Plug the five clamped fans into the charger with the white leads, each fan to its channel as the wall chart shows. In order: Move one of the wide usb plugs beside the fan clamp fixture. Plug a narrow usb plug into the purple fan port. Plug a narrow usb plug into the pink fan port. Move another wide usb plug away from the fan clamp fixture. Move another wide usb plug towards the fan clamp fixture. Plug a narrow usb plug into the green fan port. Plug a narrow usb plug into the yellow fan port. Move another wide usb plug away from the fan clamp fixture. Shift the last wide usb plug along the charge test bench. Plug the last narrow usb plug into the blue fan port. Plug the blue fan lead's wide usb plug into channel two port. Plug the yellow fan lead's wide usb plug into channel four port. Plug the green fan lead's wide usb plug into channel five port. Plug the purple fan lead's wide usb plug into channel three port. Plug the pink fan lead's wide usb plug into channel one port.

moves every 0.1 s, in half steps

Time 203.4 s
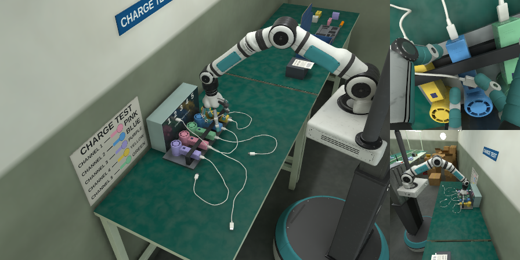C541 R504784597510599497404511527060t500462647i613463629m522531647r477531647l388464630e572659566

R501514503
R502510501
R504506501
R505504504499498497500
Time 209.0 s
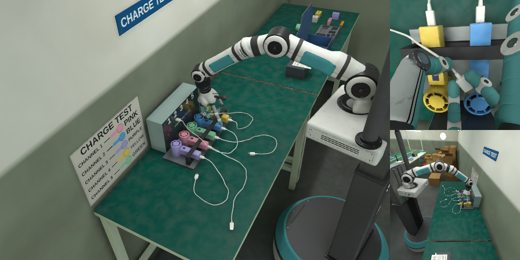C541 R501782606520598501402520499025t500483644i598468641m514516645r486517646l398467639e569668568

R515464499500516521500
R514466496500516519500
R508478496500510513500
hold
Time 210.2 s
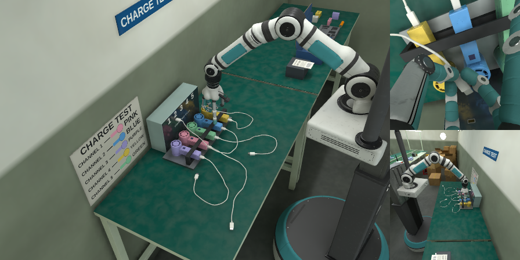C541 R500774603493599508405491529008t500495638i600468640m513507642r486508643l400467640e578649564

R471484480510544541500t500503499i498500501m489496495r512494494l501501501
R464492482506534535500t500499502m492500499r509499498
R455500484500524525500t500498502i496501502m492501499
R451508489500512515500t500497502m493502499r508500498l498499499
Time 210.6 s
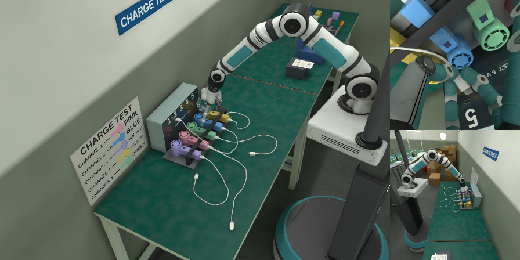C541 R491773600472595517420467551009t500494639i598468641m513507643r486508644l402468641e579645560

R452512491t500495503i497501502m494503500r507501499
R461510496t500494504i496502502m495504501r506502500
R472508504500500500500t500493504i497501501m495505501r505503500l498499498
R482504511t500488506i513496491m500506503r501505502l489496492
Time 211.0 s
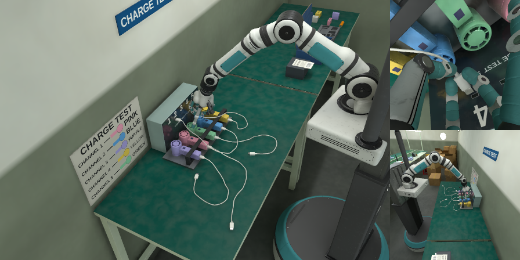C541 R482775599470594518422466552015t500489643i593470644m514510645r486511645l403468642e574651560

R489502513m499506502r502505501
R494500511t500494502i514495490m498505501r503504501
Rt500499500i508498493m496504500r504503500l494498495
Ri506498495m495504500r505502500
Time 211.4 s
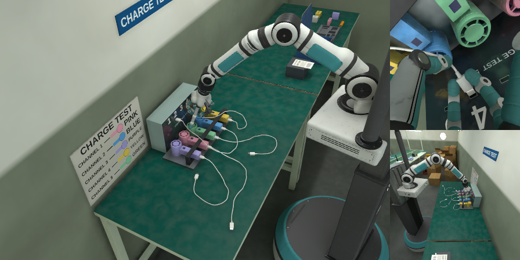C541 R480776601470594517422466552027t500480646i609465633m515516647r486517648l394465635e573654561

R504496499l496499497
Rm494501499r506500499
Rr506499498l496499497
Rm493499498r507498497l496499496
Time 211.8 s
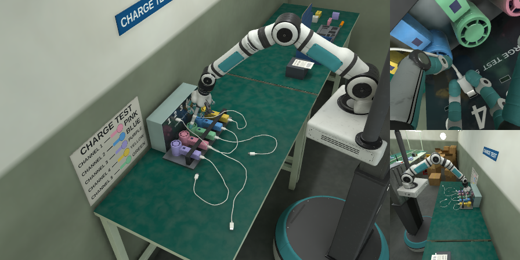C541 R480776601470594517422466552028t500480646i612464630m514518648r486519648l391464632e573653561

Rr507497497
R501498503m492498498r507497497l496499496
R501498504r508497497l496499496
R500500506499500497500m492498497r508496497
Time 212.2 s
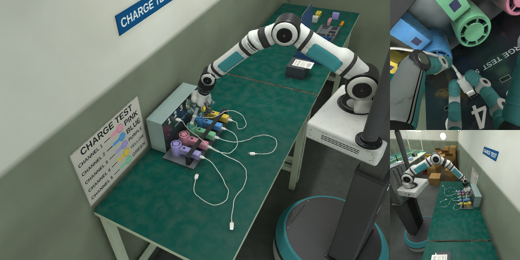C541 R480776601470594518422466552027t500480646i612463630m514518648r486518648l390464632e573654561

R499502508m491498497r509496497
R499502508499498497500m491497497r509496496
R500502506r510496496
R498500506m491498497
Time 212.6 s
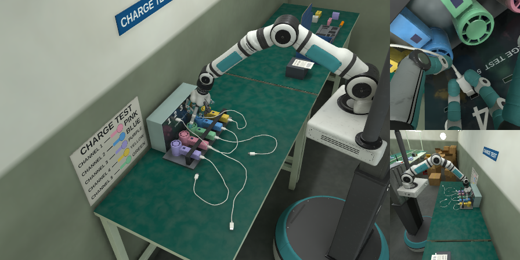C541 R479777603472595516421468552025t500480646i612463630m513516647r486516647l390465632e572656562

R496498505m490498496r511497496
R497496503r511497496
R499496502m489498496
R497494503r512497495
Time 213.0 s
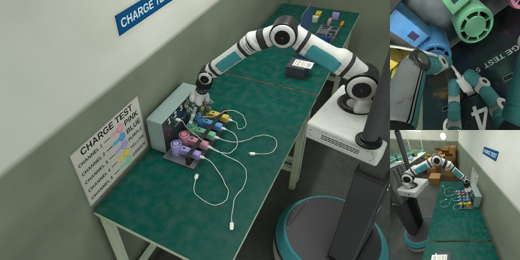C541 R478777604472595516421468552025t500480646i612463630m513516647r486516647l390465632e572657563

R494494505
Rm488499496
Rr513498496
Rm488501497r513499496
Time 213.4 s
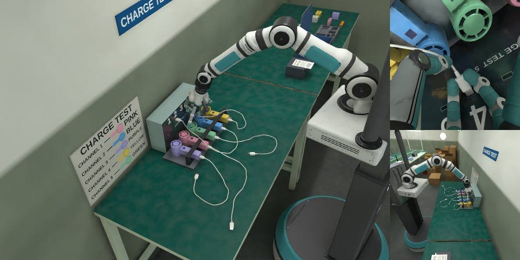C541 R477777604472595516421468552023t500480646i612463630m513514646r486514646l390465632e572657563

Rr514499496
Rm487502497r514500496
R502492501
R502490501m486502497r515500496
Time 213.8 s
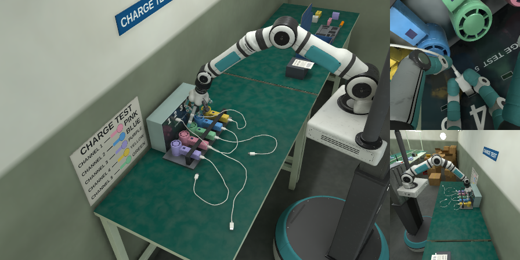C541 R477777604472595516421468552023t500480646i612463630m513514646r487514647l390465632e572657563

R502488501501498503500m486503497
R502488501r515501495
R502488501m485503496
R502488501r516502495
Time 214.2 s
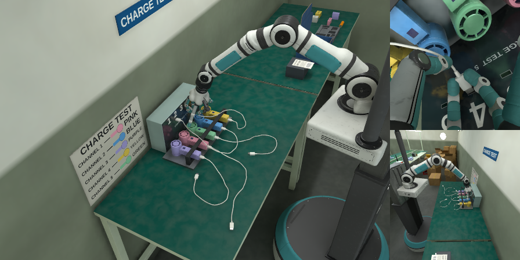C541 R478776604472595516420468551023t500480646i612463630m513514647r487514646l390465632e572656563

R501486503501500503500m484504496
R499486502
R499484502503498503500m483504496
R499484502r516502496
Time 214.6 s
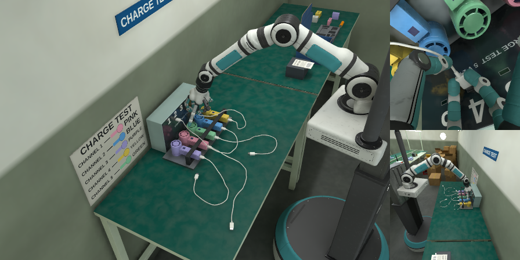C541 R478774604471594517420467550023t500481646i612463630m514515647r487515646l390465632e573655562

R499484502
R499486504501500503500t500500501m482504495r517502495
R497486503
R497486503r518502495
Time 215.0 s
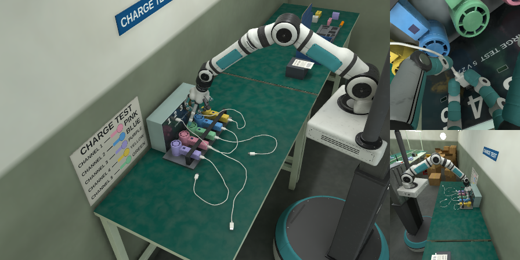C541 R478773604471594517420466550023t500482646i612463630m513515647r487515647l390465632e573654562

R494486505t500499501m481504495
R494488506
Rt500498501m480504495
Rr519502494
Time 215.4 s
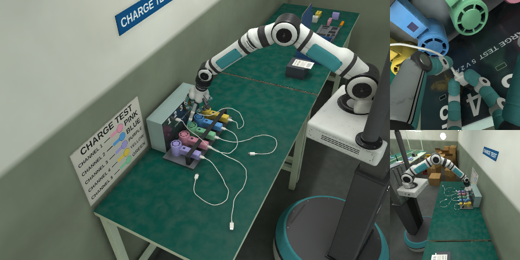C541 R477772604471594517420467550023t500481647i612463630m513515647r487515647l390465632e573654562

Rm480504494
Rt500498500m479504494r519503494
hold
hold
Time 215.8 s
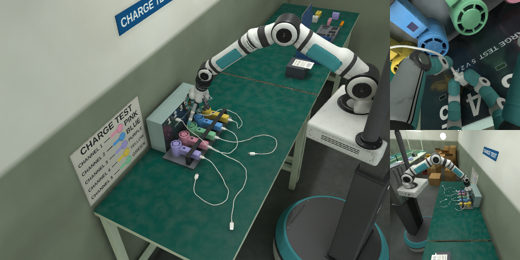C541 R477772604471594517420466550023t500481646i612463630m513515647r487515647l390465632e573654562

R497492503t500498501r520503494
Rm478505493
R497492503505500506500r520503493
R496492505505500510500t500498501
R496490505507500513500r521503493
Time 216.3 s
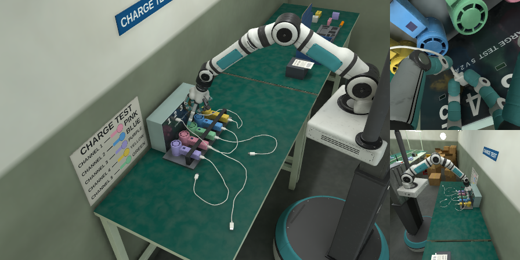C541 R477773604469593519421464549023t500481646i612463630m513515646r487515646l390465632e574654562

R494490506508500513500m477505494
R492490506507500513500r521504494
R492490506505500510500m476505494
Rr522504494
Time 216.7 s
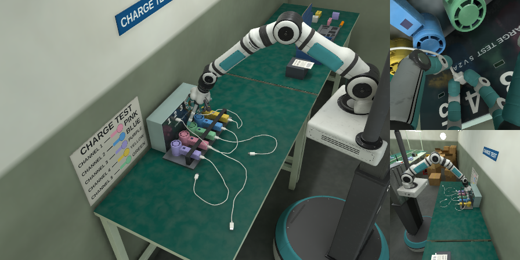C541 R477772604463590522423457547024t500480647i612463630m513515647r487515646l390465632e574652561

Rt500498501m476506493
hold
Rr523504493
Rm475505492
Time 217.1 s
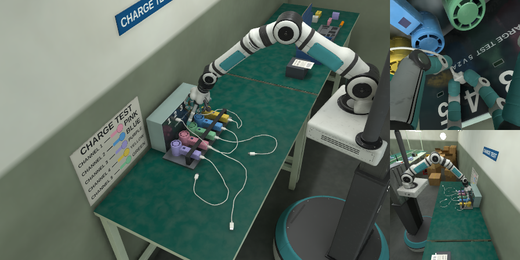C541 R476772605463590522423457547024t500480647i612463630m513516647r487516647l390465632e574652561

hold
Rt500499501
Rt500495501m477509492r521507493
R497492503t500490501m480512492r519511493
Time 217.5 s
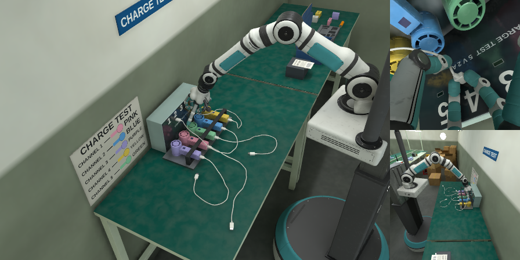C541 R476772605463590522423457547027t500478647i612463630m513517646r487517646l390465632e574652561

R499494502t500485501m483516493r517515494
R501496503t500483500m486519494r514518495
R502498501t500491499m487519495r512517495
R499496502t500499499m488517496r511515496
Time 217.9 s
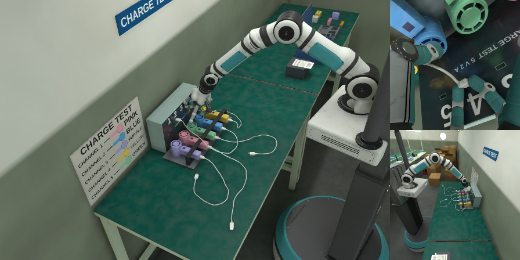C541 R478773604463590522423456547050t500462647i612463630m513527643r486528644l390465632e575652561

R499494502t500504499m488515497r511513497
R497494503m488515498r512512498
R497494503t500502500m490512500r509509500
R499494502m491511500r508507500
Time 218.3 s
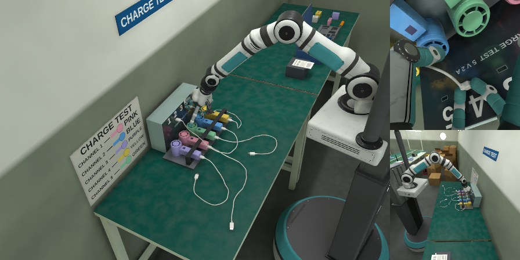C541 R479774603462590523424456547054t500466646i612463630m513532644r486533644l390465632e575651561

R502494501m492509500r507506500
R504496499m493507501r506504500
R507496498499500497500m494506501r506502501
R511496497495498490500m495503501r505500501
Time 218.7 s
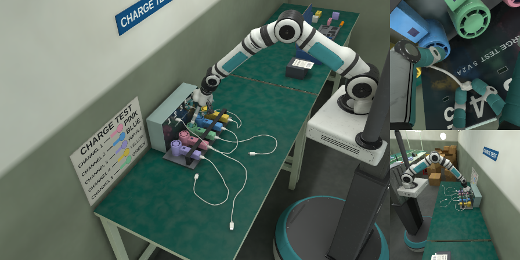C541 R480774603463590522423457547059t500466647i612463630m514537646r486536647l390465632e575650560

R514498496490498484500t500503500m506498501r495497501l497499497
R514498494489498482500t500504499m505490499r496491499
R513498493492498485500t500514494i497501503m499482495r501483495l500500499
Rt500524488i494502505m489476490r510477490l502500502
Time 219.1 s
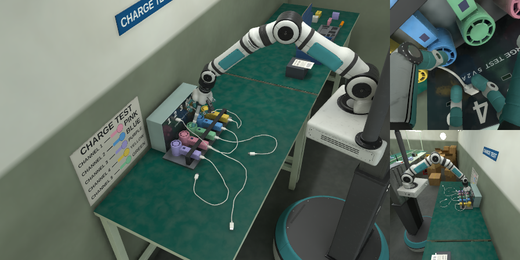C541 R482774601473595516418469548040t500475643i611464631m516525644r484525645l391465633e574652561

Rt500528483i494502505m485476486r515476486l505501504
Rt500490506i503499497m505505504r496504504l495498495
Rt500483510i505498495m507509507r493509507
R504498501t500484512i505498495m508510509r492510509
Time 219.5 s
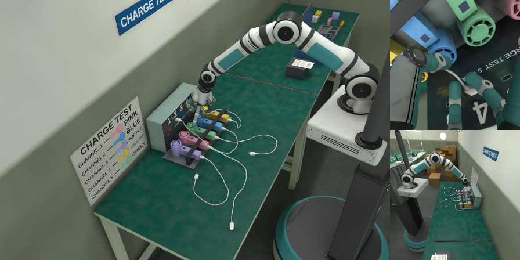C541 R482774601473595516418469548034t500476645i611464630m515521645r485520645l389464631e574652561

R503496503t500500503m500500503r500500503
Rt500507501m496495501r504495501
R499496502t500510499m494492500r506492500
R499496502m493490500r507491500
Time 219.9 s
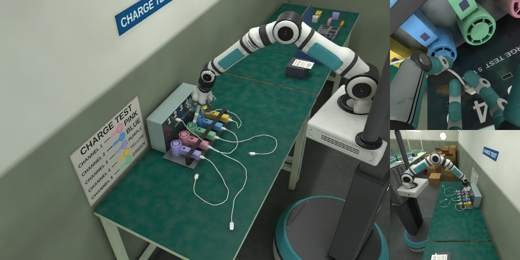C541 R482774602473595516418469548022t500483647i612463629m512516647r488516647l387463629e574652561

R499496502t500506500m494492500r503495500
R499496504t500504501m497496500r503495500
R499496504t500503499i500500501m498497498r503497498
R497496503t500512493i498501502m493490493r509490493l504501504
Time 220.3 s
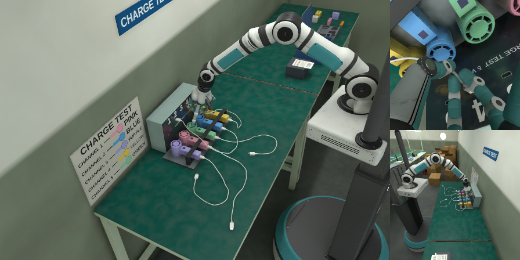C541 R481774602473595516418469548009t500488646i613463629m508510646r492510646l387463629e574653562

Rt500501499i500500501m498499499r502499499l500500501
R499496502t500506497i497501502m495495497r505495497l503501502
R499494502t500511494i495502505m491491493r509491493l503501503
R497494501t500515490i494502505m489488490r511488490l506502505
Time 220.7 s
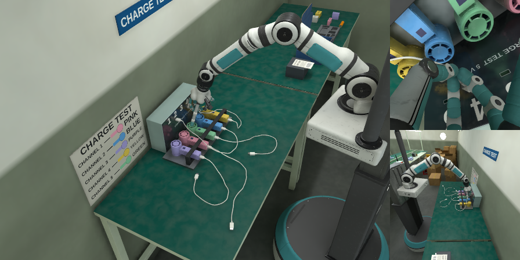C541 R480773603474595516418469548000t500494643i609464632m507506645r493506645l392465634e574653562

R497496501t500512492i494502505m490490492r510490492l505502504
R497496503t500510494i494502505m492493494r508492493l506502504
Rt500508495i494502504m494495495r507494494l506502505
R499496504t500507496i494502504m495496496r507495495l506502504
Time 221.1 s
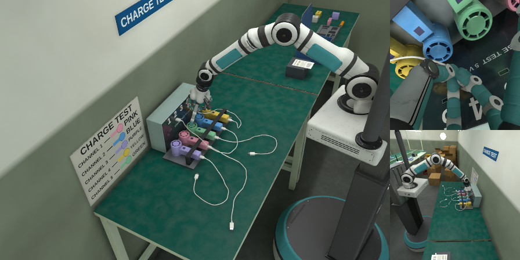C541 R479773603474595516418469548000t500495643i602467638m506504644r493505644l399467639e573654562

R497496503t500505496i494502504m495497497r506496496l506502504
Rt500504497i493502504m495498498r505497497l504501502
Rt500504498i493502504r505498498l504501502
Rm496499498l504501502
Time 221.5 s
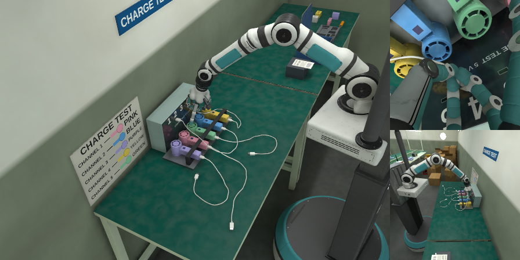C541 R479773603474595516418469548000t500494644i594469643m506504644r493505644l405469642e573654562

Ri495502502l504502502
Rt500504498m496499499l504502502
Rt500502499i497501501m497501500r504500499l503501502
R502498501t500501500r503500499
R499498502t500500501i503499499m498502500r503501500l499500499
R497498503t500499501i506498497m498503501r502502500l496499497
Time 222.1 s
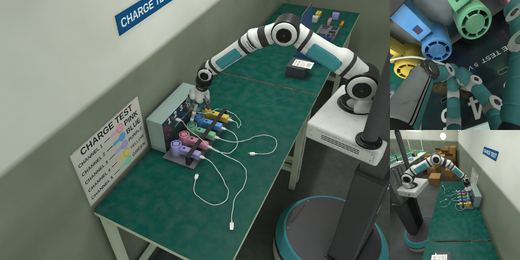C541 R479773603473595516418469548000t500494645i590471644m507504645r493505645l409470645e573655562

R494498505i508497496r502502500l492498495
R494498505t500499500i509497495l491497494
R496496505i509497495m498502501r502502501l491497494
R494496505i508498495m498503501r502503501l492497495
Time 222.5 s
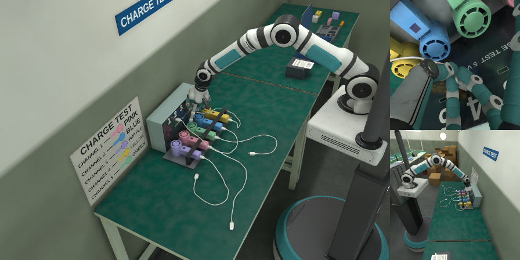C541 R478773604474595516418469548001t500492645i601467639m508504645r492505645l400468639e572656563

R494496505t500499501i506498495l493497496
Ri505498496l495498496
Rl497499497
Ri503499497l497499497
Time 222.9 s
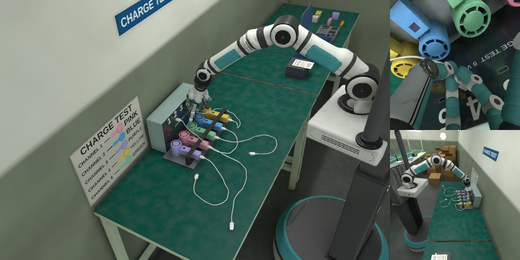C541 R477773604474595516418470548002t500491646i608465633m508504645r492504645l394465635e572656563

Ri503499498
R499494502l494498495
R502494501
R507496498t500499500i502500498m499504501r501505501
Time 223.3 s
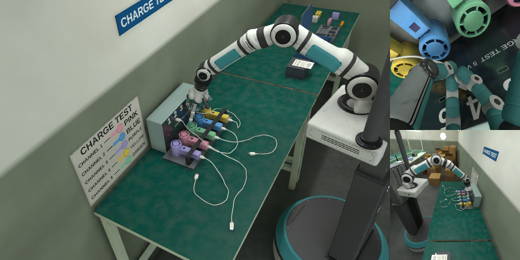C541 R477773604474595516418469548002t500491646i610464632m508504645r492504645l391464633e572656563

R510496495t500494500i502500498m502508501r498508501l497499497
R513496493t500488500i502499498m505512501r495512501l498499498
R512498495t500488500i502499498m505512501r495511501l498499498
R512500495m505511501r495510501l497499497
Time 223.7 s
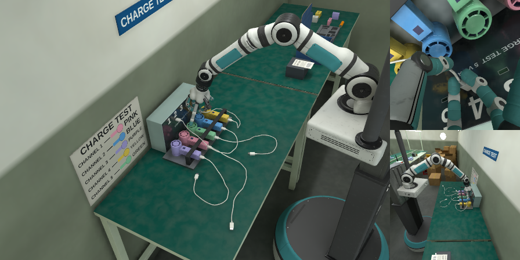C541 R479773603473595516418469548021t500481646i612463630m511514646r488514646l389464631e573654562

R509500497r498505501l498500498
R508500496m502505500
R508500496m500501500
R507498498m500499500l497499497
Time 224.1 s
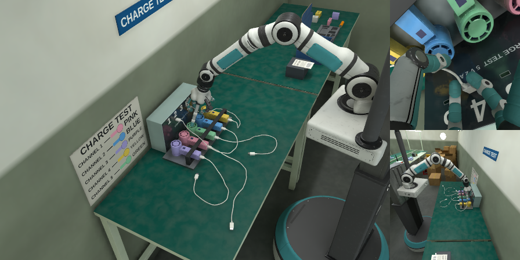C541 R480774602473595516418469548031t500477646i612463629m514521646r486519647l390464631e574653562

R507498498
hold
hold
Rl498499498
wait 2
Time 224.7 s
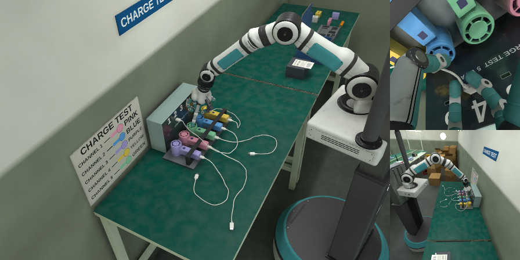C541 R481774602473595516418469548031t500477646i613463629m514519647r486519647l387463629e574653562

R509476497l500500499
R518458489498498499500t500497500m501501500r499501500
R543472470497494495500t500494500m503504500r497504500
R569502448495492488500l497499497
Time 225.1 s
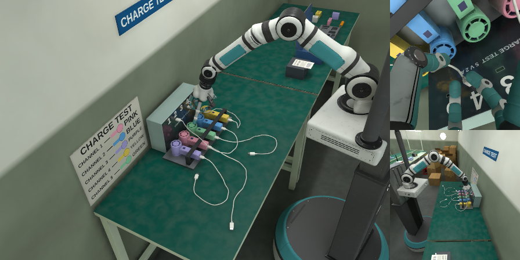C541 R485769599474596514417471547034t500475646i613463629m515520647r486520647l390464632e577647560

R586522433495488484500l496499496
R595528425493484481500
R600530423493484481500
R601530421493484483500
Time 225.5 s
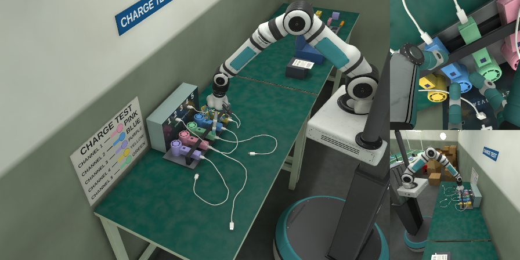C541 R504775583485599509409483539041t500471646i613463629m517523647r483523647l390464632e582640555

R601532421493482483500
R601532421493482481500
R600532423493480481500
R598532422493480481500
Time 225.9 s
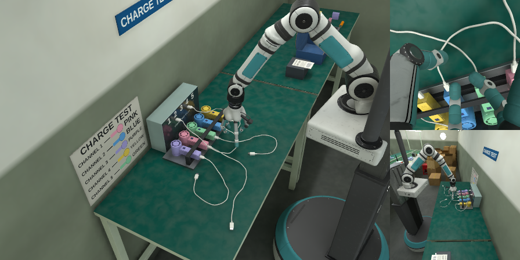C541 R526782566497600503404496526041t500471646i613463629m517523647r483523647l390464632e585635549

R594530427493480483500
R588528433495482484500
R575530442495486488500
R559532452496490492500
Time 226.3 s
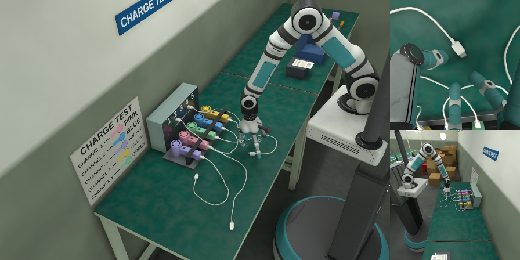C541 R544788552508600500401508514041t500471646i613463629m517523647r483523647l390464632e584635544

R544532466
R533526477
R520514490
R508502496
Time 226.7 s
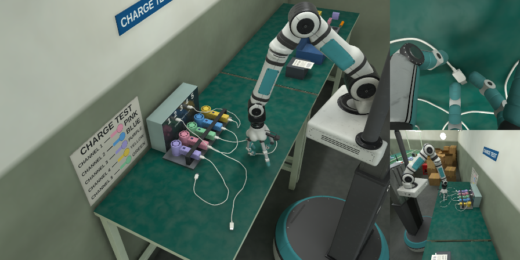C541 R551794546509600499401510511041t500471646i613463629m517523647r483523647l390464632e582636542

hold
hold
R505514512500502500500
R505528523
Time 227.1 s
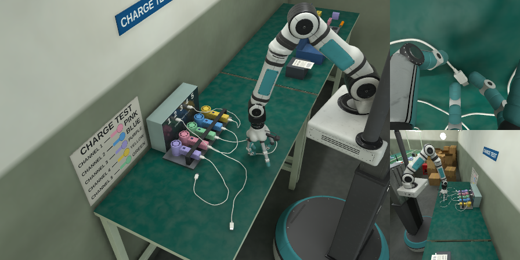C541 R552796547510600499401510512041t500471646i613463629m517523647r483523647l390464632e581637543

R504530520500502500500
R503524511
R503520503
R504518501t500501500m499499500r501498500l497499497
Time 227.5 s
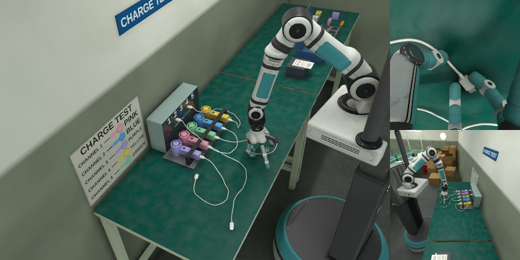C541 R552802550510600499401510513041t500471646i613463629m517523647r483523647l390464632e577642545

R502512501t500504500m497496500r503496500
R504506499
Rt500504500m497497500r503497500
R507504498t500501500m499501500r501500500
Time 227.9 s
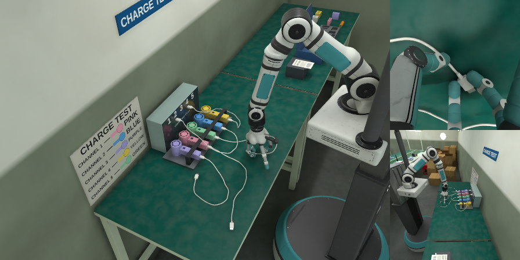C541 R551802550509600499401509513033t500476646i613463629m515519646r485519646l389464631e577643545

Rt500502499i498501502m498499499r502498499l499500499
R506506500t500503498i495502505m497498498r503498498l502501502
R506504500t500504498i494502505m497497498r503497498l505501504
R506500500i494502505m497497499l505501504
